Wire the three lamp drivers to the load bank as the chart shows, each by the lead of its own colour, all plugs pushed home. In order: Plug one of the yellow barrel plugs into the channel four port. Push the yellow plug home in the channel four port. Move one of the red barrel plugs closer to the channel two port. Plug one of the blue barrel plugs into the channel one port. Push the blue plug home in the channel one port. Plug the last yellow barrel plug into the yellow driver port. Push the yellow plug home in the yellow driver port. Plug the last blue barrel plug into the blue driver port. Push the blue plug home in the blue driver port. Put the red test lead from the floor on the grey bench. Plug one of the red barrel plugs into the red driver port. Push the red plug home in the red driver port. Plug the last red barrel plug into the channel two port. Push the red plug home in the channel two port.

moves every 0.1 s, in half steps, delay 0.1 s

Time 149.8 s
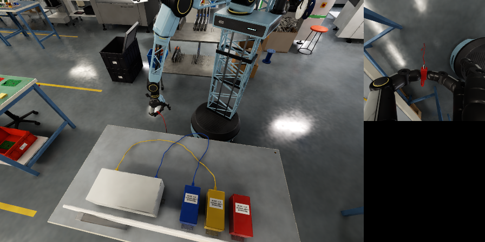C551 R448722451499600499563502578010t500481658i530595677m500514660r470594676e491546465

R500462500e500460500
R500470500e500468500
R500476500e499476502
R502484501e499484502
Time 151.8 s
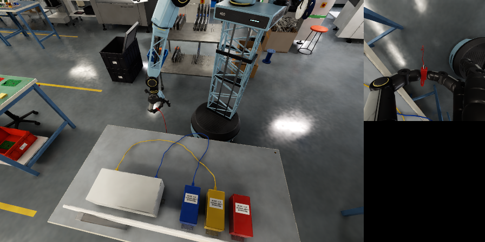C551 R448714451499600499563501578010t500481658i530595677m500514660r470594676e491538465

hold
R500500503
R502500504 B502500500
R505500507 B503500500
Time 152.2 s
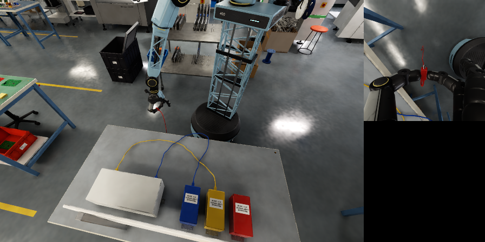C551 R448714451499600499563502578010t500481658i530595677m500514660r470594676e490538465

R506498505 B505500500
R506500508 B505500500
R508498509 B507500500
R508500512 B507500500
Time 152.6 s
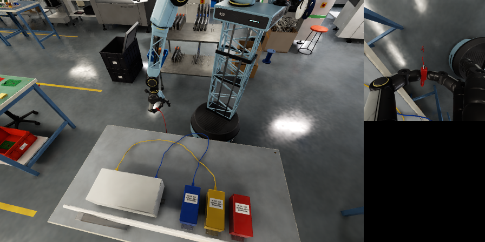C551 R448714451499600499563502578010t500481658i530595677m500514660r470594676e488537464

R510498513 B509500500
R511500514 B509500500
R513498516 B510500500
R515500517 B511500500
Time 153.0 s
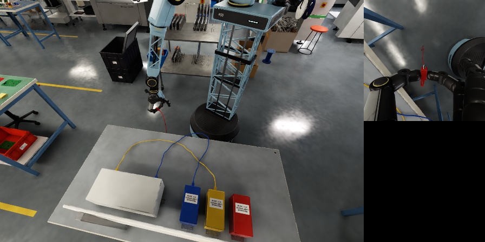C551 R448714451499600499563502578010t500481658i530595677m500514660r470594676e485536463

R516498521 B513500500
R516500521 B513500500
R518500522 B514500500
R518500522 B514500500
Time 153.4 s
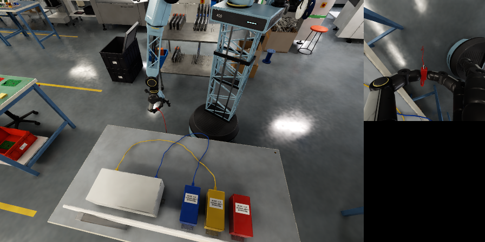C551 R448714451499600499563502578010t500481658i530595677m500514660r470594676e480534462

R518498525 B515500500
R518500525 B516500500
R520500526 B517500500
R521500525 B517500500
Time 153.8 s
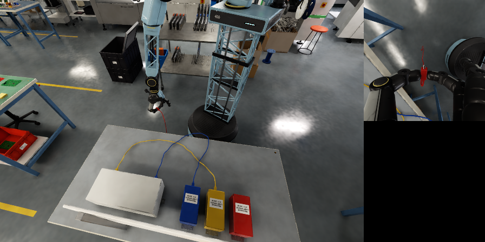C551 R448714451499600499563502578010t500481658i530595677m500514660r470594676e474532460

R521500528 B517500500
R523498529 B518500500
R523500529 B518500500
R523500529 B519500500
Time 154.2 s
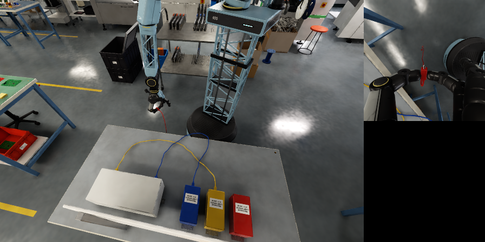C551 R448714451499600499563502578010t500481658i530595677m500514660r470594676e466531459

R524500530 B519500500
R524500530 B519500500
R524500530 B518500500
R523500529 B519500499
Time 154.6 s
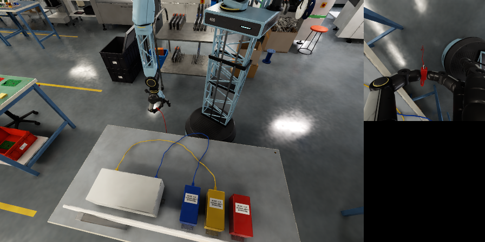C551 R448714451499600499563502578010t500481658i530595677m500514660r470594676e459530459

R523498529 B519500499
R521500528 B519500500
R522500530 B518500500
R523500529 B518500500
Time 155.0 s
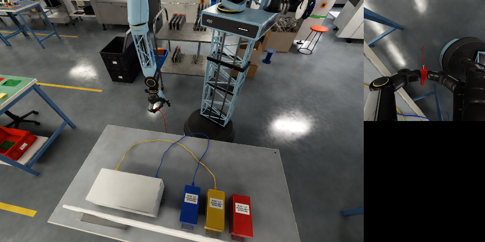C551 R448714451499600499563502578010t500481658i530595677m500514660r470594676e451530459

R523498529 B518500500
R521500528 B518500500
R521500528 B517500500
R521500525 B516500500
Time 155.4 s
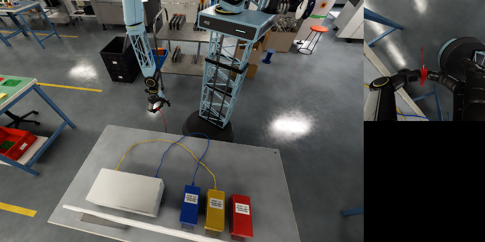C551 R447714451499600499563502578010t500481658i530595677m500514660r470594676e444530460

R521498525e494500513 B516500500
R519500524e494500513 B515500500
R518500522e493504518 B515500500
R518500522e491504524 B514500500
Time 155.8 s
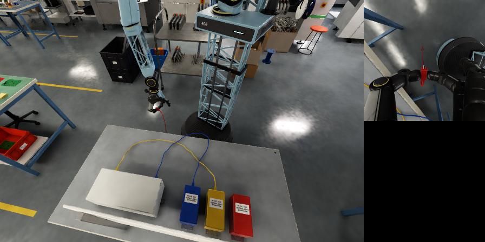C551 R448714451499600498563502578010t500481658i530595677m500514660r470594676e439530458

R515498520e493502518 B513500500
R515500517e493502518 B512500500
R516500518e493504518 B511500500
R513500519e493502518 B510500500
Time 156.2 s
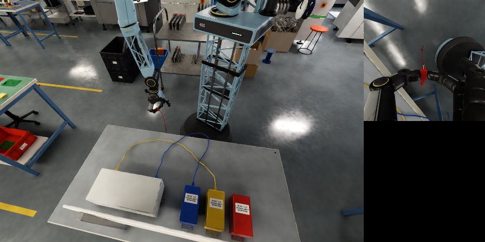C551 R448714451499600498563502578010t500481658i530595677m500514660r470594676e434530458

R510500516e493500518 B509500500
R510500513e495502516 B508500500
R510500510e497502510 B507500500
R508498509e498504509 B506500500
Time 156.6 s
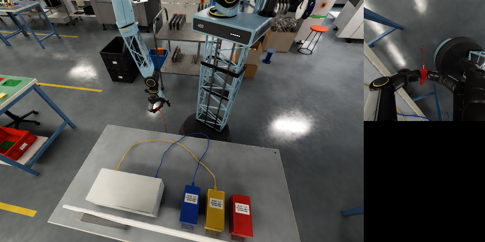C551 R448714451499600498563502578010t500481658i530595677m500514660r470594676e431531458

R506498508e499502504 B506500500
R505500507e498500506 B505500500
R505500504e498500506
R503500503e498500506
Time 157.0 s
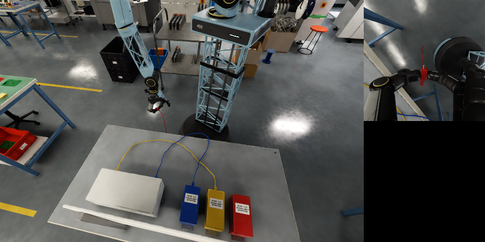C551 R447714450499600498563502578010t500481658i530595677m500514660r470594676e430531458

Re500500500
Re500500500
hold
hold
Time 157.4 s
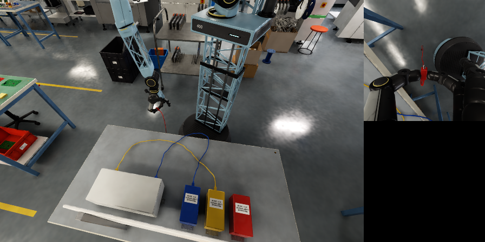C551 R447714451499600498563502578010t500481658i530595677m500514660r470594676e430531458

hold
hold
hold
hold
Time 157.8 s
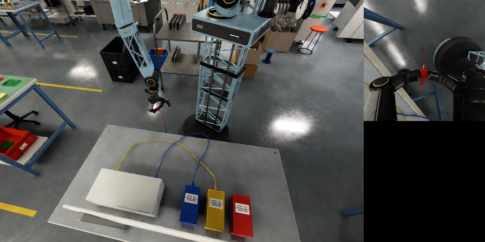C551 R447714451499600498563502578010t500481658i530595677m500514660r470594676e430531458

R498490499501496498500
R498478496504492498500
R497460495503490500500
R497442495500488500500
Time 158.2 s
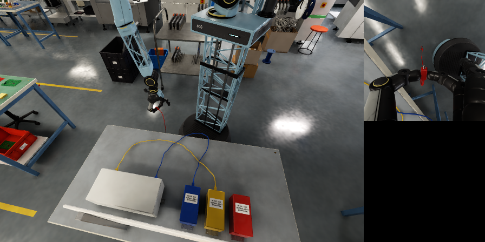C551 R447709450499600500559500581010t500481658i530595677m500514660r470594676e432526455

R493420497500488500500
R488406496501486498500
R488398493501484498500
R485394493501484498500
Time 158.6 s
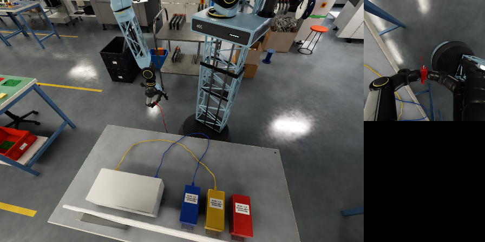C551 R445690449500600500550500586010t500481658i530594677m500514660r470594676e437508453

R480392496500484500500
R477392497500482500500
R475394493498482499500
R472394493500482497500
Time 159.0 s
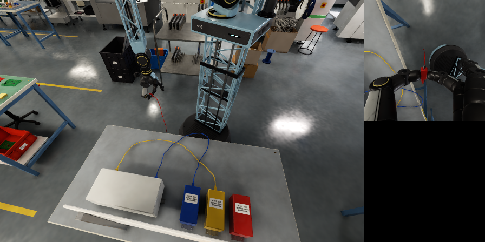C551 R441671448499600500541501591010t500481658i530594677m500514660r470594676e447486453

R468394495501482498500
R467394493501480498500
R464394494500480500500e563414515
R458394494500480500500e561420524
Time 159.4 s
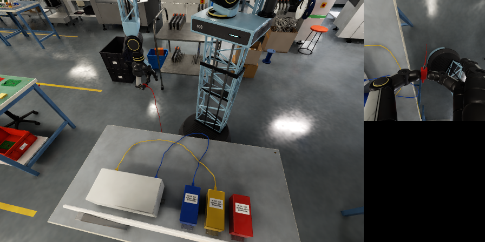C551 R435650447500600500528500596010t500481658i530594677m500514660r470594676e459468454

R456394497500480500500
R455394495499480502500
R454394493498480506500
R450394495498478509500
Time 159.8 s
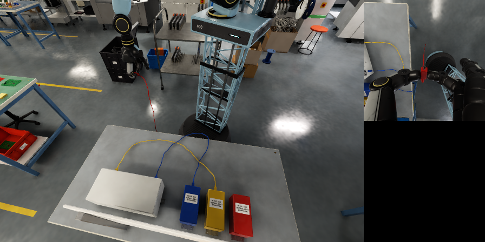C551 R426628446497600499515502599010t500481658i530594677m500514660r470594676e472453460

R448394497497480510500
R446394497497480510500
R446394497497482510500e553452546
R447394498497482513500e552456544
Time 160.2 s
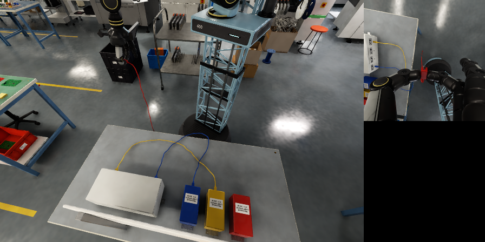C551 R415607445490599496500504600010t500481658i530594677m500514660r470594676e483442468

R447394498497482516500e554458541
R447392498497482516500
R449394500499484514500
R448394501499484517500
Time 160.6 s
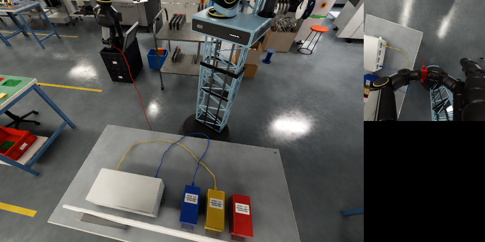C551 R403583445479598492486505599010t500481658i530594677m500514660r470594676e494434476

R450394501499486517500
R452394499498486519500
R456394500499488517500
R458394502500490518500
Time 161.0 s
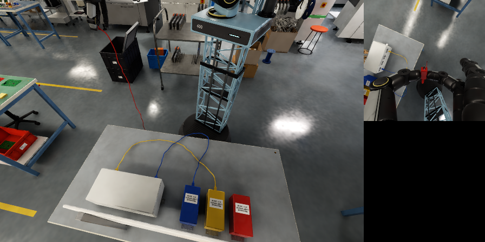C551 R393561445468594489477503597010t500481658i530594677m500514660r470594676e504429481

R462394503499492520500
R465394502499492520500
R468394505498496519500
R469394506496498517500
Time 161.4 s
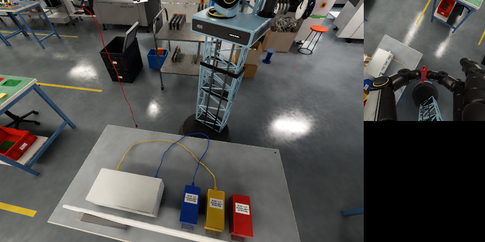C551 R387543445458590487472501596010t500481658i530594677m500514660r470594676e513426484

R473396504496500517500
R476394504496500517500
R481394505496500517500
R482394506495500516500
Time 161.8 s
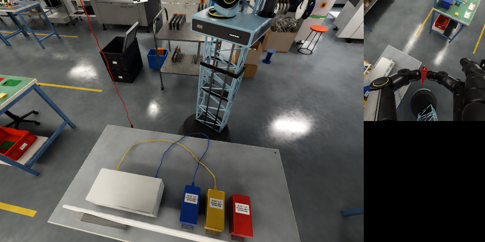C551 R382521446448584484472500596010t500481658i530594677m500514660r470594676e522423487

R486396504496502515500
R487394503496502515500
R492400501497500513500
R494406501497500513500
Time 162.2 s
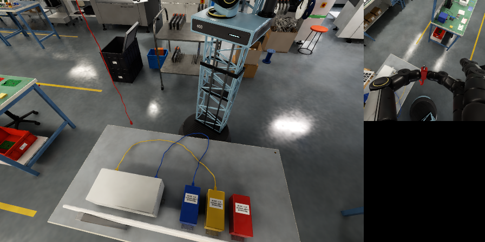C551 R379500447440578482472501596010t500481658i530594677m500514660r470594676e530422490

R496424502497500513500
R499442502498500512500
R502464501497500510500
R503480500498500509500
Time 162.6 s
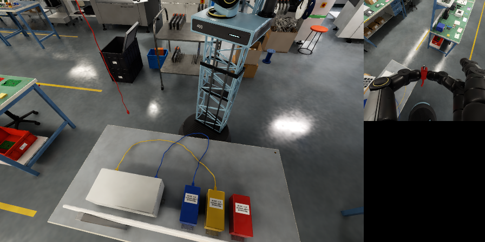C551 R379488447434573481472500596010t500481658i530594677m500514660r470594676e535421491

hold
R502498501
R500500500499500502500
hold
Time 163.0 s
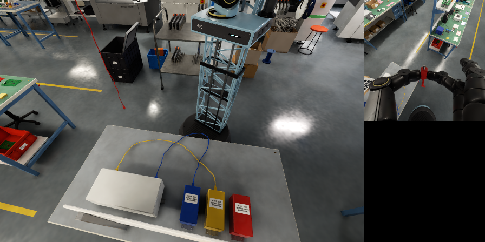C551 R379487447432571480472500596010t500481658i530594677m500514660r470594676e536421492

hold
hold
hold
hold
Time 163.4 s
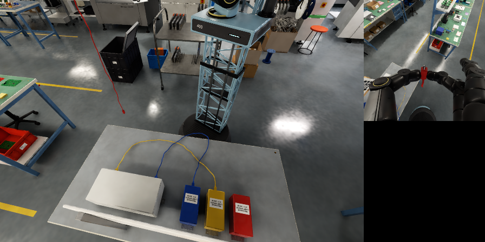C551 R379487447432570480472500596010t500481658i530594677m500514660r470594676e536421492

hold
hold
hold
hold
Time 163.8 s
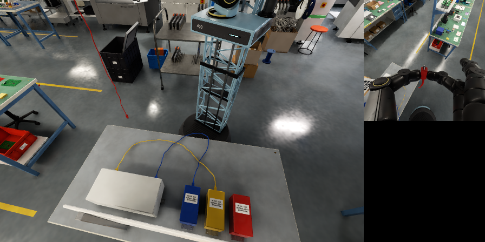C551 R379487447432570480472500596010t500481658i530594677m500514660r470594676e536421492

hold
hold
hold
hold
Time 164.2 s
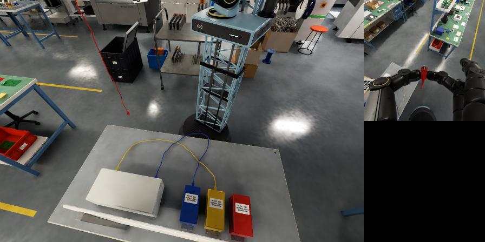C551 R379487447432570480472500596010t500481658i530594677m500514660r470594676e536421492

hold
hold
hold
hold
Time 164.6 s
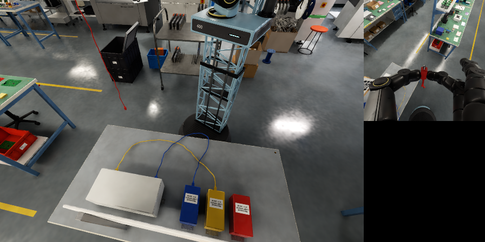C551 R379487447432570480472500596010t500481658i530594677m500514660r470594676e536421492

hold
hold
hold
hold
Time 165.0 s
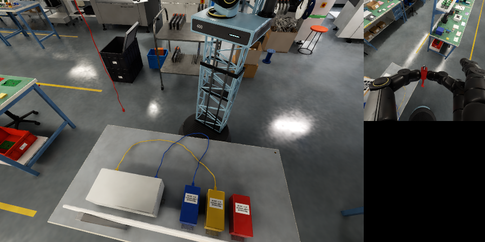C551 R379487447432570480472500596010t500481658i530594677m500514660r470594676e536421492

hold
hold
hold
hold
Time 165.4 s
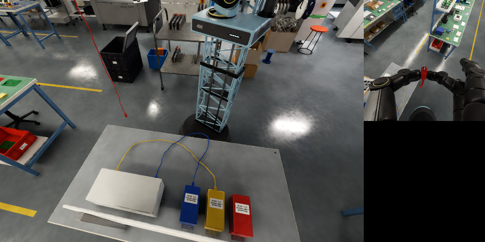C551 R379487447432570480472500596010t500481658i530594677m500514660r470594676e536421492

hold
hold
hold
hold
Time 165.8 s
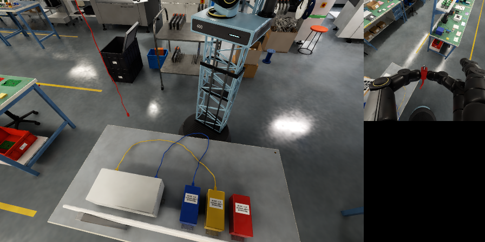C551 R379487447432570480472500596010t500481658i530594677m500514660r470594676e536421492

hold
hold
hold
hold
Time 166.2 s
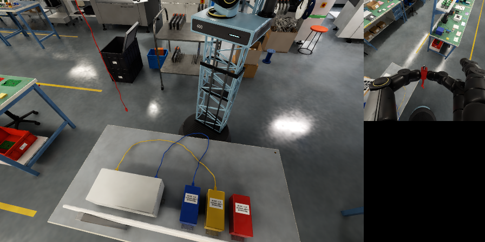C551 R379487447432570480472500596010t500481658i530594677m500514660r470594676e536421492

hold
hold
hold
hold
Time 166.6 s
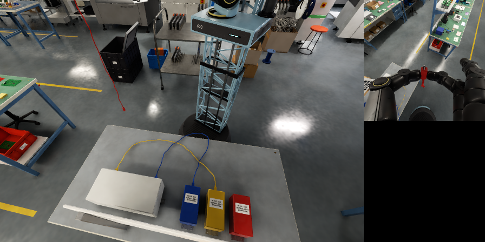C551 R379487447432570480472500596010t500481658i530594677m500514660r470594676e536421492

hold
hold
hold
hold
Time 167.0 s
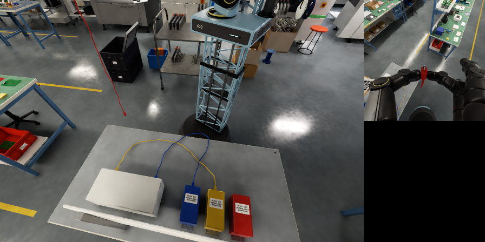C551 R379487447432570480472500596010t500481658i530594677m500514660r470594676e536421492

hold
hold
hold
hold
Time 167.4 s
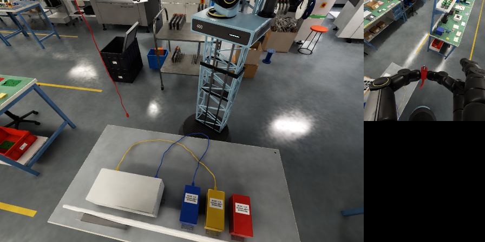C551 R379487447432570480472500596010t500481658i530594677m500514660r470594676e536421492

hold
hold
hold
hold
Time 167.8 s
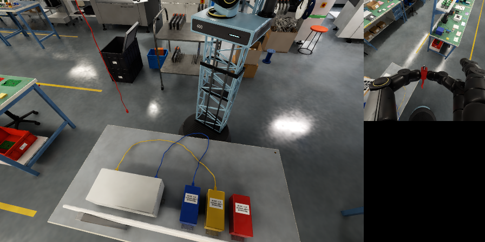C551 R379487447432570480472500596010t500481658i530594677m500514660r470594676e536421492

hold
hold
hold
hold
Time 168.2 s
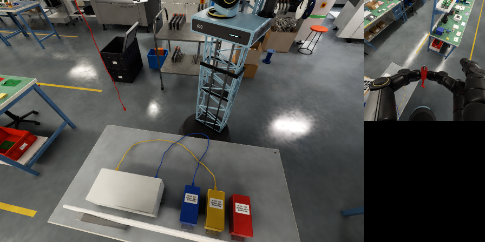C551 R379487447432570480472500596010t500481658i530594677m500514660r470594676e536421492

hold
hold
hold
hold
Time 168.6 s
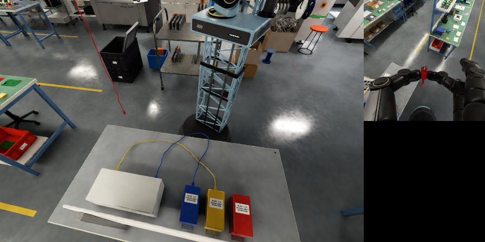C551 R379487447432570480472500596010t500481658i530594677m500514660r470594676e536421492

hold
hold
R500492500
R500484500
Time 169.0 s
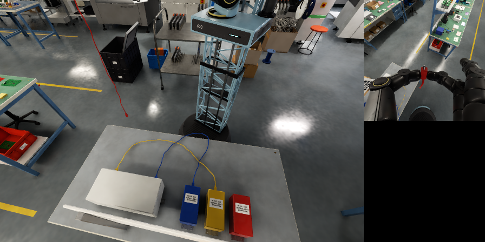C551 R379486447432571480472500596010t500481658i530594677m500514660r470594676e536421492

R500474497500500503500
R501470493
R500466487499498504500
R498466483497496503500
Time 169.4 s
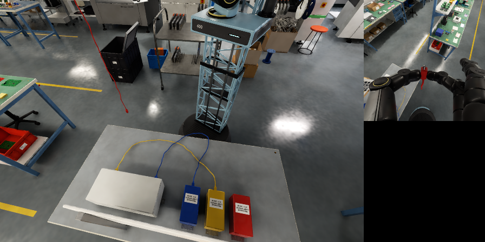C551 R379481446431569480472500596010t500481658i530594677m500514660r470594676e537421492

R498466480497496503500
R496464476499496504500
R497466472499496504500
R497470466499496504500
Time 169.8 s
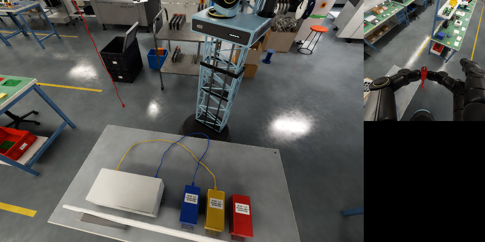C551 R378473440429567477469500595010t500481658i530594677m500514660r470594676e537421492

R496472463499494504500t500503499m500493496
R494478459499494504500
R493488455497494503500
R492496450497492503500
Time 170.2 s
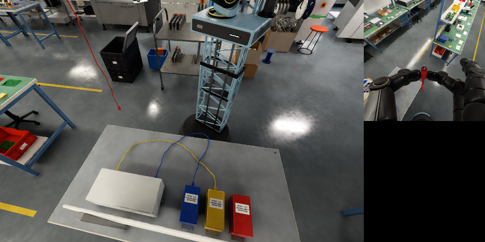C551 R377469432429565473465500594009t500481658i530594677m500514660r470594676e535421491

R492500447499492502500
R491498444499492502500
R491498438499492502500
R490502433499490502500
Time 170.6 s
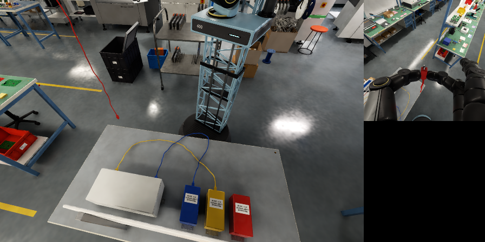C551 R376469422430565470461500592009t500481658i530594677m500514660r470594676e531422488

R488500429500490500500
R488500429500490500500
R487498430499492502500e463508485
R489500432499492502500
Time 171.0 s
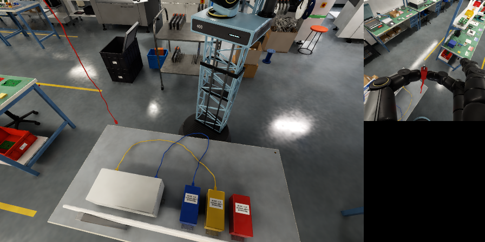C551 R374469407432564465455500589009t500481658i530594677m500514660r470594676e524423484

R489500437500492500500
R491500441500492500500
R491500444499494502500
R493500448499494502500
